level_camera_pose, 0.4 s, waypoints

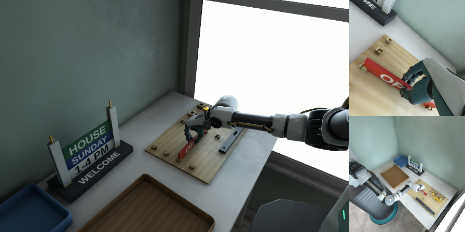R 99 655 749, 0 100 0, -83 0 56, 7, tips 15 36 124, 24 57 125, 6 57 125, -10 40 66, -22 39 59. Base. Camera 698, 2 58 81, 100 -3 0
R525664437500600500417500556007t500500500i500500500m500500500r500500500l500500500 B500500500

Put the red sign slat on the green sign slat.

R525664437500600500417500556000t505538479i496481491m499482490r500500497l501500496
